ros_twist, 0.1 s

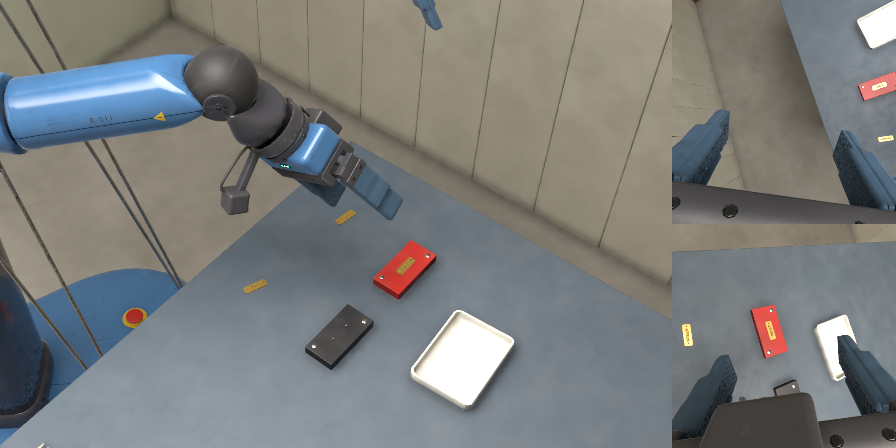R 487 -225 138, 64 -1 -77, 57 -66 49, 94. L 619 -72 303, 43 -27 -86, -88 -32 -34, 94. Camera 425 -960 931, 3 66 -75, 100 -4 0

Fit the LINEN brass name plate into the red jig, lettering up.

right_twist: {linear: {x: 0.000, y: 0.000, z: 0.000}, angular: {x: 0.00, y: 0.00, z: 0.00}}
right_gripper: {position: 0.094}
left_twist: {linear: {x: 0.000, y: 0.000, z: 0.000}, angular: {x: 0.00, y: 0.00, z: 0.00}}
left_gripper: {position: 0.094}
